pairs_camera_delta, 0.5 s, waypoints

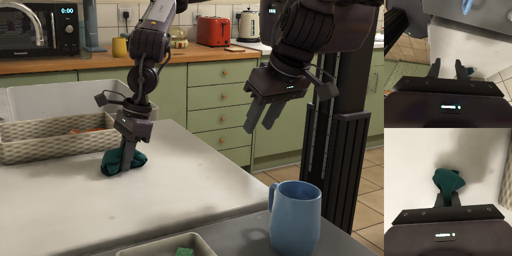R -163 86 963, -25 95 18, -51 -29 81, 13. L 127 -8 767, -26 73 63, -83 16 -53, 37. Base. Camera 1258, 2 -95 -32

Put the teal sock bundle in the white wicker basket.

R: position x=+0 y=-60 z=-20 rotation rx=-0.3 ry=-0.6 rz=-0.1 grip=-4 | L: position x=+0 y=+0 z=+0 | base forward=+0 left=+0 turn_left=+0.0
